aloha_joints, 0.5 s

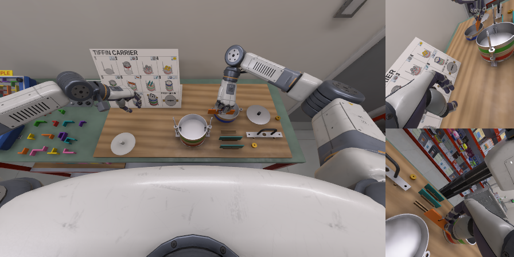R joints 69 32 -78 83 108 -104 -131, 469 -138 144, -1 21 -98, -100 1 1, 0, tips 15 41 124, 24 53 125, 6 53 125, -10 41 57, -22 40 52. L joints 58 77 -73 119 80 -44 -4, 468 272 163, 0 0 -100, -71 70 0, 26, tips 15 -27 124, 24 -67 125, 6 -67 125, -10 -40 66, -21 -39 59. Torso joints 807. Base. Head 0 63. Camera 114 0 648, 45 0 -89, 0 -100 0
[1.013, 1.339, -1.270, 2.069, 1.392, -0.771, -0.069, 0.27, 0.015, -0.027, 0.124, 0.024, -0.067, 0.125, 0.006, -0.067, 0.125, -0.010, -0.040, 0.066, -0.021, -0.039, 0.059, 1.199, 0.567, -1.358, 1.441, 1.888, -1.822, -2.284, 0.00, 0.015, 0.041, 0.124, 0.024, 0.053, 0.125, 0.006, 0.053, 0.125, -0.010, 0.041, 0.057, -0.022, 0.040, 0.052, 0.807, 0.000, 0.000, 0.000, 0.001, 1.101]

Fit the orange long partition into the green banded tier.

[1.012, 1.340, -1.270, 2.070, 1.392, -0.770, -0.068, 0.27, 0.014, -0.027, 0.124, 0.024, -0.067, 0.125, 0.006, -0.067, 0.125, -0.010, -0.040, 0.066, -0.021, -0.039, 0.059, 1.241, 0.372, -1.345, 1.467, 1.924, -1.774, -2.059, 0.00, 0.024, 0.088, 0.090, 0.017, 0.027, 0.111, 0.003, 0.027, 0.108, -0.010, 0.042, 0.056, -0.021, 0.041, 0.051, 0.808, 0.000, 0.000, 0.000, 0.002, 1.100]
